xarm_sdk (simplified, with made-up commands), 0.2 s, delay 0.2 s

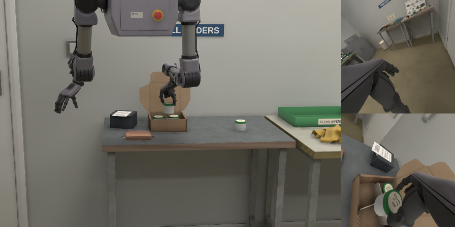R 469 -280 156, 14 -22 -97, 85 53 0, 39, tips 15 9 125, 24 80 126, 5 45 62, -12 43 55, -28 40 50. L 478 280 151, 13 1 -99, 44 -90 4, 96, tips 15 12 123, 26 -105 124, 5 -106 125, -16 -106 122, -40 -102 103. Base. Camera -1981 490 671, 93 -30 -22, -30 -95 1
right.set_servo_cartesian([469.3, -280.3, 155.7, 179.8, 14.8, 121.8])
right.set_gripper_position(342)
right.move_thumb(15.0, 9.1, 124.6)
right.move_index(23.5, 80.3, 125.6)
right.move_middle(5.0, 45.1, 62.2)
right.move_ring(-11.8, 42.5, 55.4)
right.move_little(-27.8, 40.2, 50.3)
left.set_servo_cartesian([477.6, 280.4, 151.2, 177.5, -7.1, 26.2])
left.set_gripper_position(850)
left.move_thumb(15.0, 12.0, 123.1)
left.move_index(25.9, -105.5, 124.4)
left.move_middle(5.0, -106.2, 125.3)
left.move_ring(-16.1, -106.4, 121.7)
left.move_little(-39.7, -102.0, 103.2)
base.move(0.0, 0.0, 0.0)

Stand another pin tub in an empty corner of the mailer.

right.set_servo_cartesian([469.0, -235.5, 151.0, 179.9, 12.0, 125.3])
right.set_gripper_position(208)
right.move_thumb(16.6, 23.9, 123.6)
right.move_index(22.5, 66.7, 123.7)
right.move_middle(5.0, 44.7, 62.4)
right.move_ring(-11.6, 42.6, 55.4)
right.move_little(-27.5, 39.9, 50.5)
left.set_servo_cartesian([477.7, 280.2, 151.0, 177.4, -7.1, 26.2])
left.move_thumb(15.0, 11.9, 123.1)
left.move_index(25.9, -105.4, 124.4)
base.move(0.0, 0.1, 0.0)
